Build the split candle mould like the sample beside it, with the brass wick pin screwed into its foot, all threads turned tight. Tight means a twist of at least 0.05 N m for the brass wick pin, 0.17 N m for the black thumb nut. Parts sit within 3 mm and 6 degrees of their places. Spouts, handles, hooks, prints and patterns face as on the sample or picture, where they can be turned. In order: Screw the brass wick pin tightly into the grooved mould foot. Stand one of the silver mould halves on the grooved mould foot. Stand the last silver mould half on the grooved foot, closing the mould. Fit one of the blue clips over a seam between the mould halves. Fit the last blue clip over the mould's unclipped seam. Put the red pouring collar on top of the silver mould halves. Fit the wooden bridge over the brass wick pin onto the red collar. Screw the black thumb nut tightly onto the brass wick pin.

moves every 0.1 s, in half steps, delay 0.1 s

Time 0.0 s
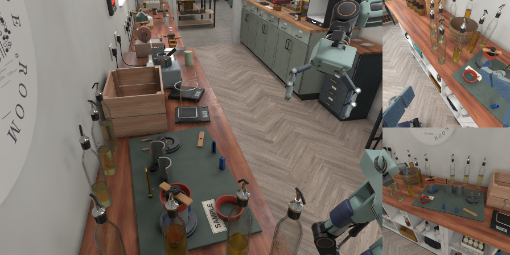C534 R582588407461567437408476531138e691535425

hold
R500494500
R500480500e500482500
R500464500e500464500
R500458500e500456500
R500464500e500458500
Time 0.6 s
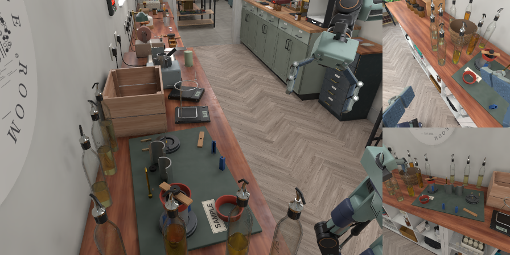C534 R582581407461567437408476531138e691529425

R500476500e500470500
hold
hold
hold
hold
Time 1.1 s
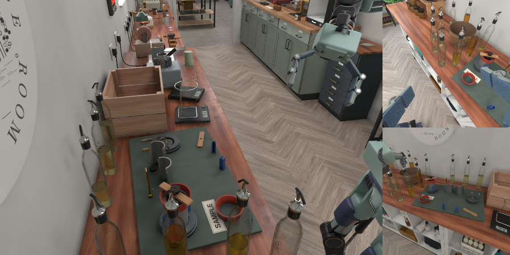C534 R582578407461567437408476531138e691525425

hold
R500500500
Re503500508
hold
hold
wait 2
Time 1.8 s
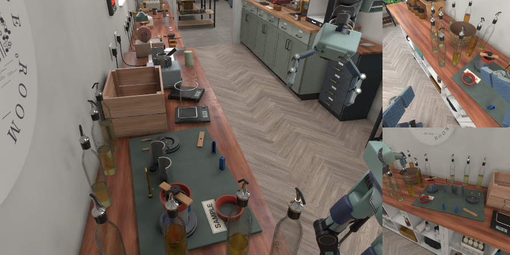C534 R582578407461567437408476531138e692525426

B503498502
B511494509
B523488518
B534482526
B544477533
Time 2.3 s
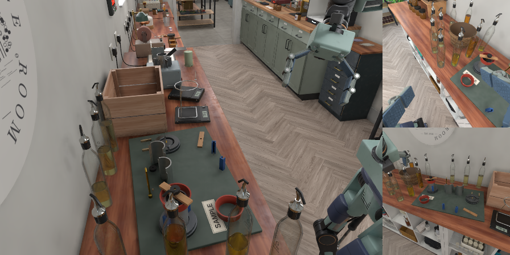C534 R575578408464567435407475527138e684525432

B551474539
B554473542
B556472543
B553473541
B549475538
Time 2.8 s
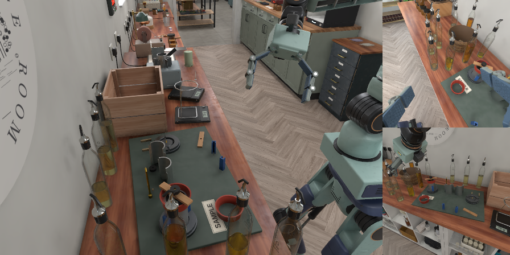C534 R551578409474567430404476512138e655525449

B540480531
B530485523
B518491514
B507496506
hold
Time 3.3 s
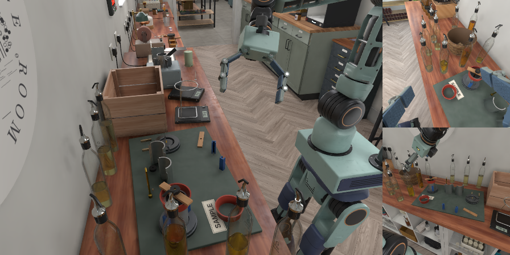C534 R538578408480567428403476504138e639525456

hold
hold
hold
hold
R499502499500498500460
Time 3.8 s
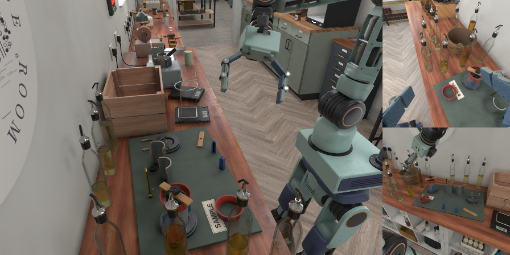C534 R539578408480567428403476505138e640525456

R489508500504492499460
R475516500508484497460
R453530498514470497460
R438542497520458497460
R424554497525448500460
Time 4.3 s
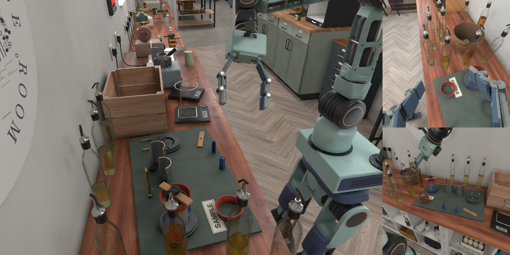C534 R530583407496574433404478481086e619524450

R415558497528442503460
R412560497528442506471
R414560498527442510500e363558450
R412560500525440514500e376568451
R411558498524442516500e390572457
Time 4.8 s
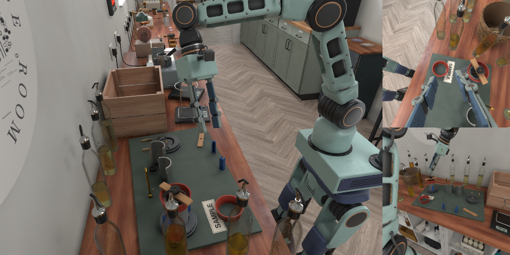C534 R507599407521590461432485428043e579537437

R409558500521442518500
R411558498520440523500
R408558498517440526500
R410554497515442527500
R411552498511444528500
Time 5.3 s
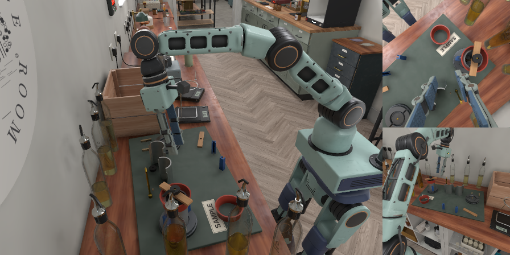C534 R482614407516598491483493402043e556559428

R417548498508448528500
R429540500506456525500
R442532498503464520500
R458520497501474516500
R470512498500484511500
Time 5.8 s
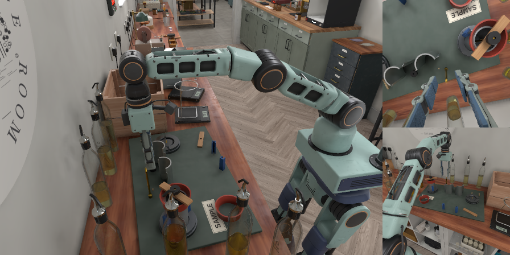C534 R465625406499600499523500403043e550569426

R487504499499492507500
R494502500
hold
hold
R500510500
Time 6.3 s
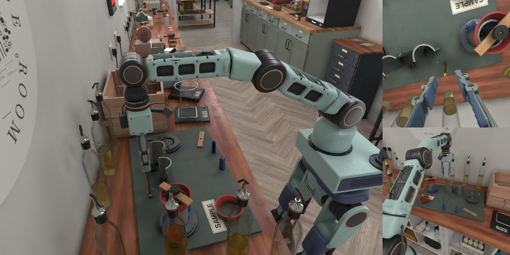C534 R463625406496600499526500403043e550568426

R500522500501500499500
R497536500501500496500
R496546501501502496500
R497548503
R499540501501500499500
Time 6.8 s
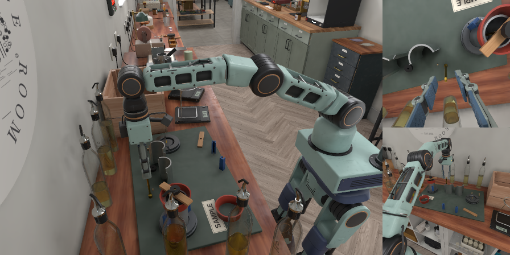C534 R462635406499600500525500403043e548571425

R500532500
R499522499
R500510500
hold
hold
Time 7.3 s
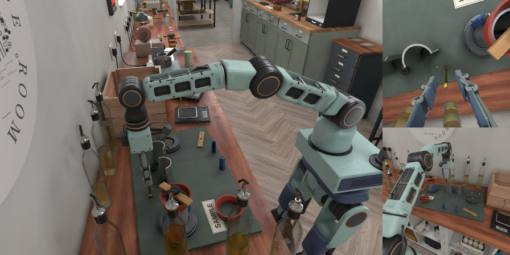C534 R462640406499600500526500403043e548572424

hold
R500498500500500500460
R500500500500500500460
R500500500500500500460
R500500500500500500463
hold
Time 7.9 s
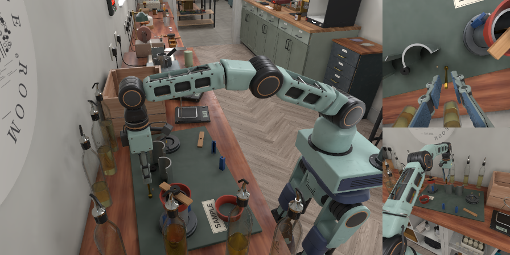C534 R462640406499600500526500403012e548572424

hold
hold
hold
R501492501
R501480501
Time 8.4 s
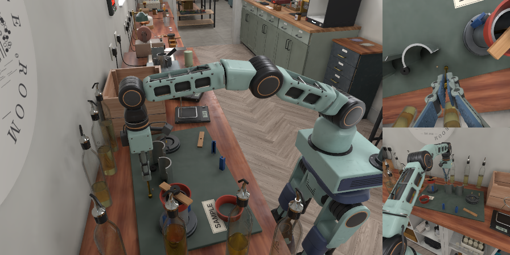C534 R462639406499600500526500403005e548572425

R503460511500490500500
R504442527500478500500
R505430548499462499500
R508422568499448499500
R511422576500440500500
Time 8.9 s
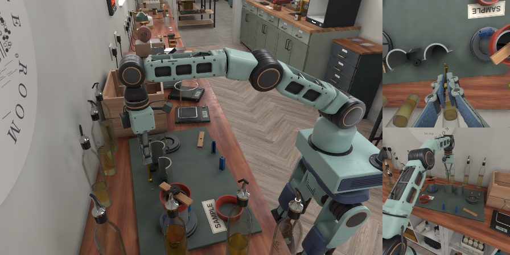C534 R463624416499600500550500414005e549567431

R511422579501436501500
R510440578500438500500
R510466578501438499500
R510486578501438499500
R511490576500436500500
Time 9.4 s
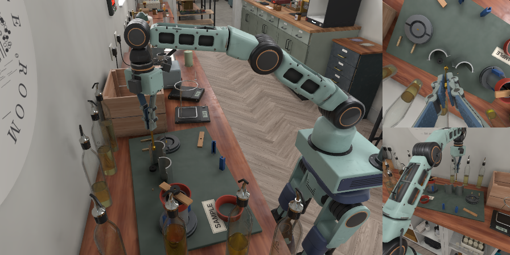C534 R466611437499600500590501456005e552560442

R508492579500436500500
R508498579500436500500
R508518576501438501500
R510544578501438501500
R510560575500438500500
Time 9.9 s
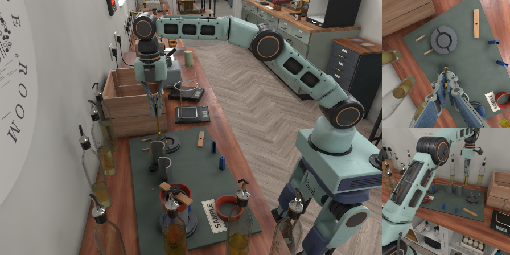C534 R469614458499600500599501514005e556555453

R508564571500442500500
R507558561501450501500
R505548551501458501500e503500520
R504534538500468500500
R504524527501478499500
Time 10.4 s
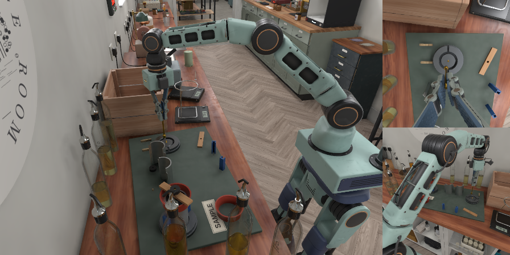C534 R470629474499600500584501554005e557555461

R503514517501488501500
R501506507501496501500
R500500500500498500500
hold
hold
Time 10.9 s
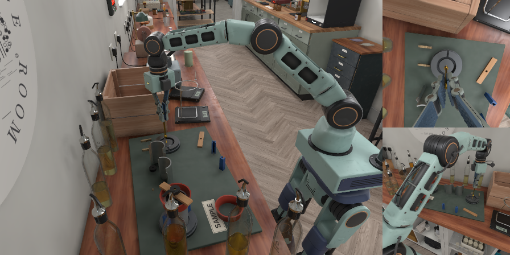C534 R471630476499600501580500559005e557555462

R500502500500494500500
R500504500500484500500
R500508500500470500500
R501510499500460500500
R501510499500456500500
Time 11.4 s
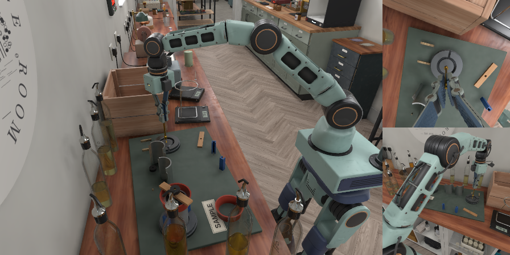C534 R471632476499600501567500575005e557555463

R501510499499458501500
R501512499499466501500
R500514500500472500500
R500512500500480500500
R500516500500486500500
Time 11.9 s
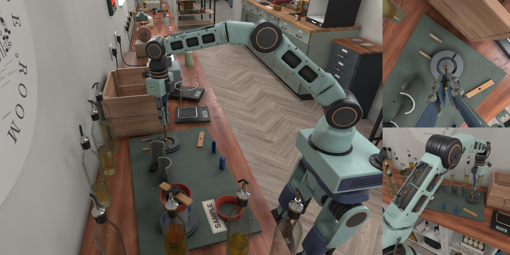C534 R471634475499600500541500591005e557555464

R500516500500492500500
hold
R500516500500500497500
hold
hold
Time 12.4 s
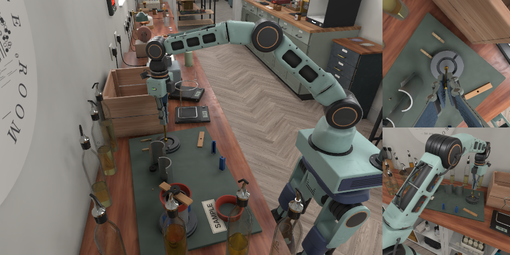C534 R471634475498600501538500593005e557555464

R501512501
R500506503
R500502503500500500500
R503498503
R503496503
hold
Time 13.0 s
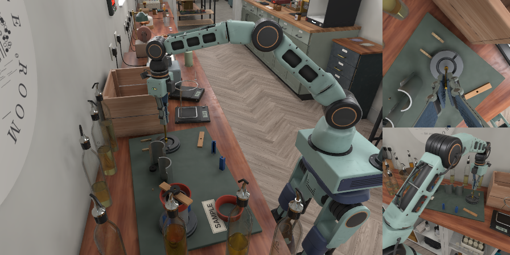C534 R471634476498600501537500593005e558554465

R500502500
R500506500
R500508500
R500508500
R500508500
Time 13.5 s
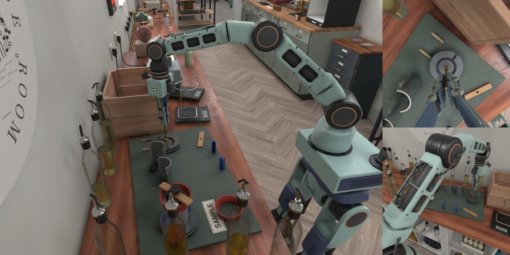C534 R471635476498600501537500593005e558555465

R500506500
R500504500
hold
hold
R500504500500528500500
R500504500500558500500
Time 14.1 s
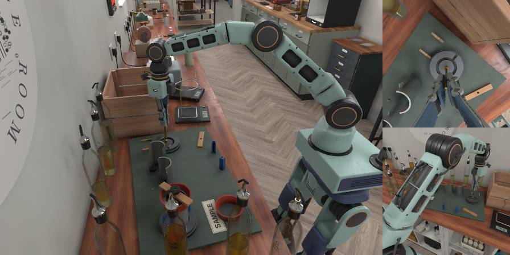C534 R471636476498600501545500590005e558555464

R499504499500582500500
R499504499500598500500
R499504499500608500500
R499504499500610500500
R499504499501610499500
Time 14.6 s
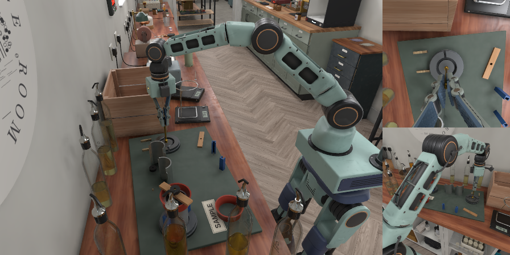C534 R471636476498600501599501511005e557555460

R499504499501610499500
R497504500500610500500e490510473
R497504500500608500500
R497504500501610499500
R499504501501610499500
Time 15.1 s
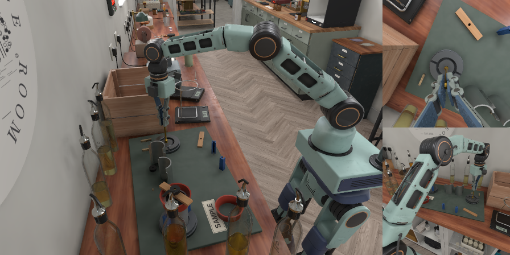C534 R471636476500600501569501428005e554557454

R499504501500610500500
R499504501500610500500
R500504500501610499500
R500504500501610499500
R500504500500608500500
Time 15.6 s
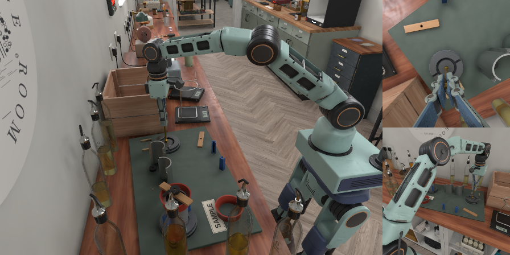C534 R471636476501600500476500403005e553559450

R500504500500612500500
R500504500501610499500
R500504500501610499500e492508477
R500504500500612500500
R500504500501610499500
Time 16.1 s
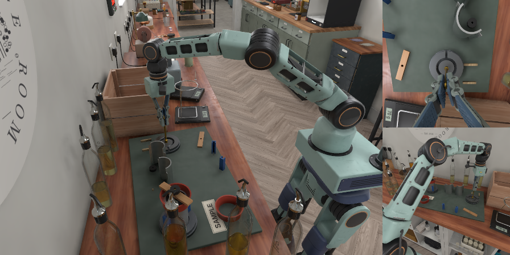C534 R471636476500600499405499470005e551560446

R501504499501610499500
R501504499501610499500
R501504499501608499500
R501504499501608499500
R501504499501610499500e494514475
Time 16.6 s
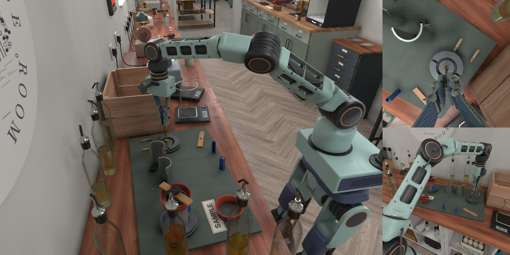C534 R471636476499600498424500565005e551562441

R501504499501612499500
R500504497501610499500
R500504497500608500500
R500502497500596500500
R500502497500578500500
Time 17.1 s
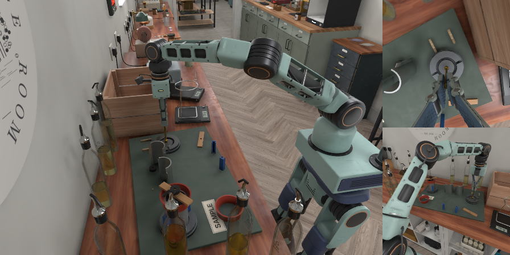C534 R471635476497600499512501599005e550565436

R500502497501546499500
hold
R501502499499502499500
hold
R501502499500500500510
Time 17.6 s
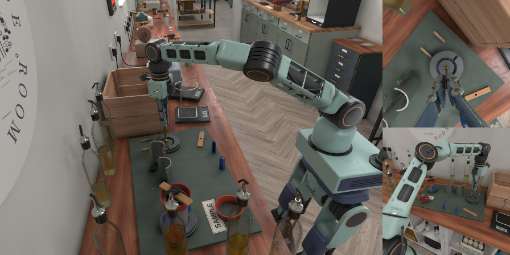C534 R471635476498600500532501595005e549565435

R500502497500496500509
R499502499500490500500
R499500501500472500500
R499500501500450500500
R499498501500424500500e500496511
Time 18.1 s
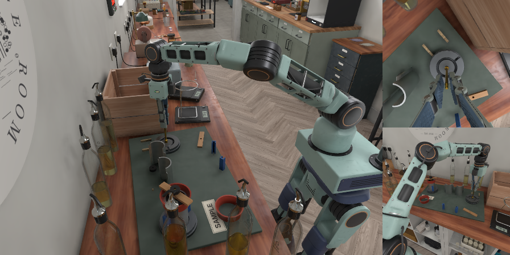C534 R471636476498600500511501599015e550565436

R500498500500402500500
R500500500500392500500
R501500501499392499500
R500500503499392499500
R499500501500392500500
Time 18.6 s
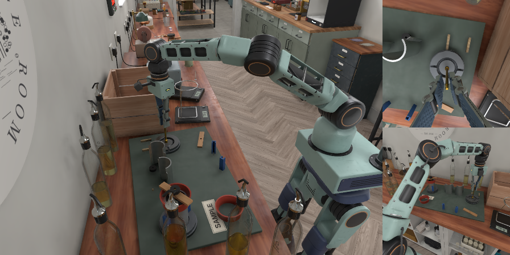C534 R471636476499600499425500566015e551562441

R500500500499392501500
R500500500499392501500e504492513
R500500500500392500500
R500500500500392500500
R500500500500392500500
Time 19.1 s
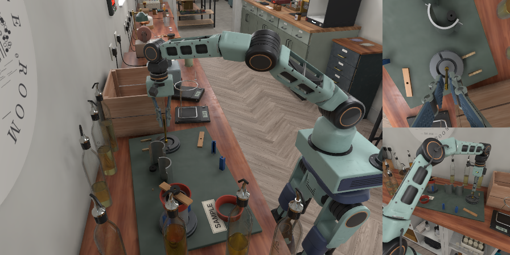C534 R471636476500600499404500472015e552560445

R500500503500392500500
R500500500499392501500
R500500500499392501500
R500500500500392500500
R500500500500392500500
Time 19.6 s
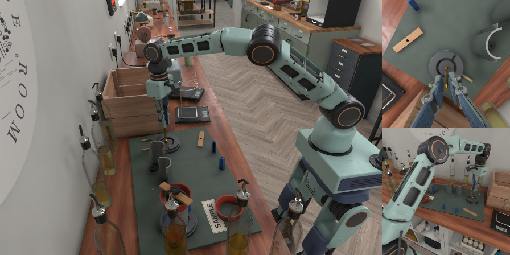C534 R471636476500600500474500403015e553558450

R500500500499394501500
R501500501499392501500e506494511
R499500501500392500500
R499500499500390500500
R500500500500392500500
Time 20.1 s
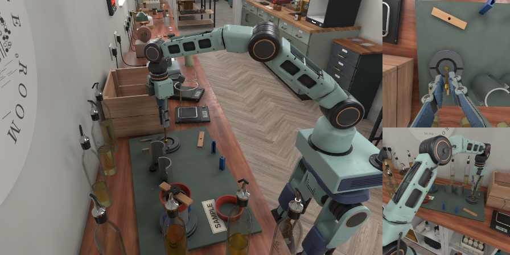C534 R471636476500600500568500426015e555557454

R501500501499392501500
R500500500499394501500
R500498500500394500500
R500498500500392500500
R500500500500390500500
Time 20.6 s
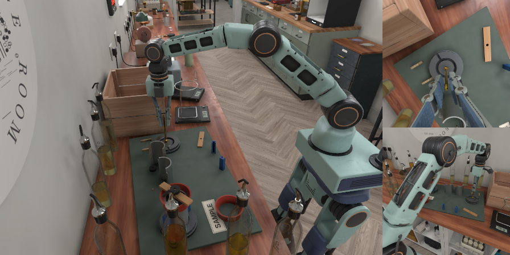C534 R471636476500600500598500519015e556556460

R500500500499392501500
R500500500499394501500
R500500500500406500500
R500502500500422500500
R500500500500454500500
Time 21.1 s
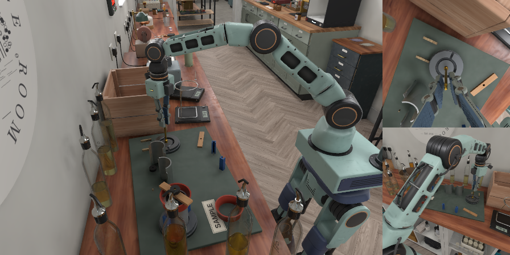C534 R471636476500600500546500589015e557556465

R500500500
hold
hold
R500500500500504500485
R500500500500510500500
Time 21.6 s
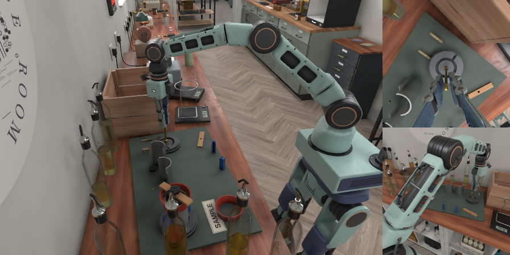C534 R471636476500600500541500591015e557556465

R500500500500528500500
R500500500500550500500
R500500500500578500500
R500500500500596500500
R500500500500606500500e496500473
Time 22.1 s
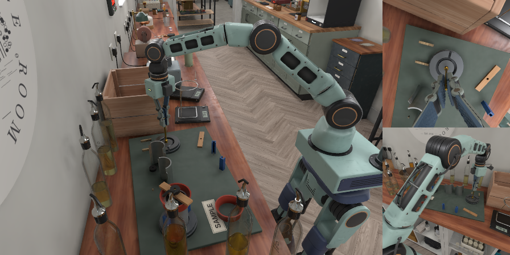C534 R471636476499600500583501556005e556556463

R500500500501610499500
R500500500501608499500
R500500500501608499500
R500500500500608500500
R500500500501608499500
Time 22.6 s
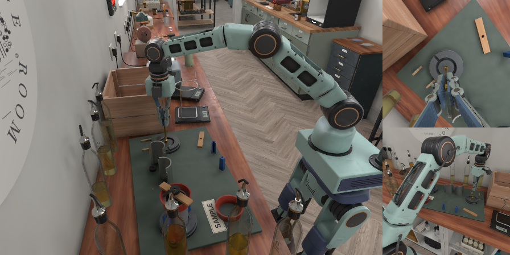C534 R471636476499600500591501458005e555556456

R500500500501608499500
R500500500500610500500
R500500500500608500500
R500500500500608500500
R500500500501610499500
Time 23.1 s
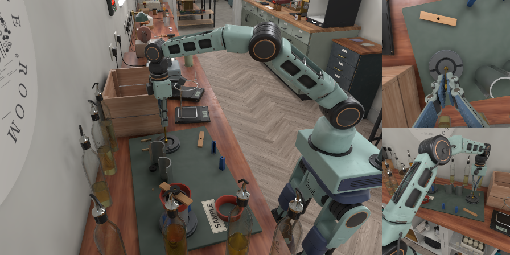C534 R471636476499600500512500401005e554557452

R500500500501608499500
R500502500500610500500e492508475
R500502500500608500500
R500502500501606499500
R500502500501608499500
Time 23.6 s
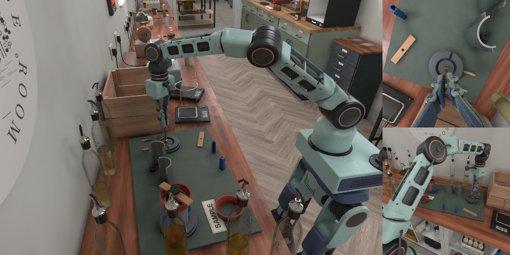C534 R471636476499600500422499437005e553559446

R500502500501608499500
R500502500500608500500
R499502501500610500500
R500502500501608499500
R500502500501606499500
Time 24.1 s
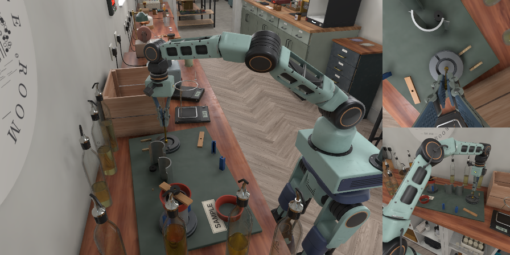C534 R471636476499600499406500534005e551562442

R500502500501608499500
R500502500501610499500e493516479
R500502500501608499500
R500502500501608499500
R500502500500606500500
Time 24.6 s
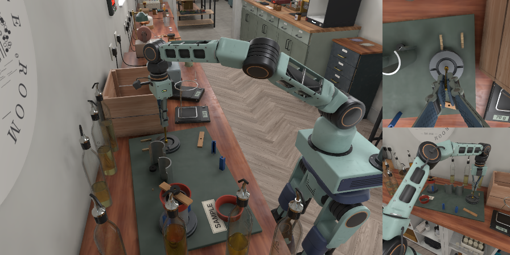C534 R471636476499600499478500598005e549565438

R500502500500596500500
R500502500501578499500
R500502500501546499500
hold
hold
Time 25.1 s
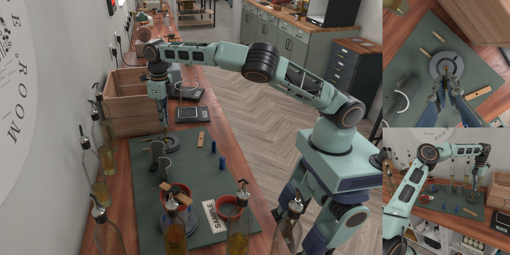C534 R471636476499600499535501594005e548567436

hold
R500500500500496500510
R500500500500490500509
R500500500500470500500e500500497
R499500501500446500500
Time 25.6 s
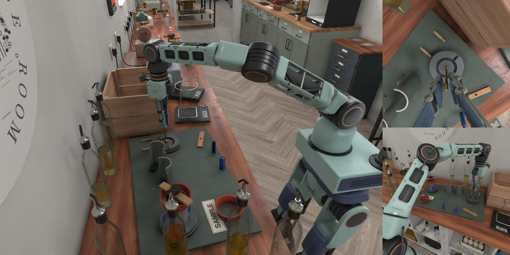C534 R471636476499600499525501597015e548567436

R500500500500420500500
R500500500500398500500
R501500501500388500500
R500498500499386501500
R500498500499388501500
